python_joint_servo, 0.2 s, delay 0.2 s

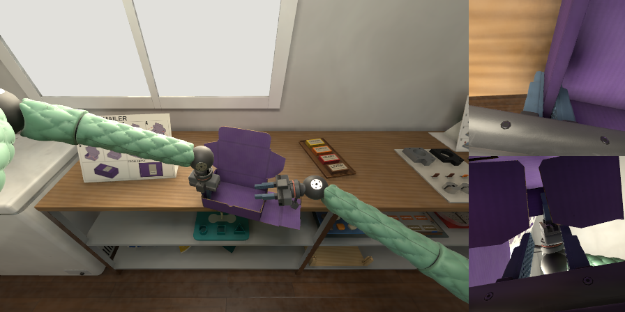R joints 21 51 -42 119 114 -40 111, 603 -92 907, 9 97 -23, -99 8 -7, 36. L joints 96 38 -121 118 80 -64 65, 627 113 850, 0 0 -100, -28 -96 0, 9. Torso joints 711. Base. Head 0 40. Camera 145 -1 1479, 76 0 -65, 0 -100 0
right.servo_j([0.368, 0.892, -0.733, 2.078, 1.986, -0.704, 1.931])
right.gripper.move(0.036)
left.servo_j([1.674, 0.659, -2.111, 2.065, 1.399, -1.114, 1.139])
left.gripper.move(0.009)
torso.move(0.711)
base.move(0.000, 0.000, 0.000)
head.move(-0.001, 0.699)

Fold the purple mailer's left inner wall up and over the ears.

right.servo_j([0.282, 1.046, -0.649, 2.171, 1.921, -0.665, 1.742])
right.gripper.move(0.000)
left.servo_j([1.670, 0.657, -2.114, 2.063, 1.397, -1.115, 1.141])
left.gripper.move(0.007)
head.move(0.002, 0.699)
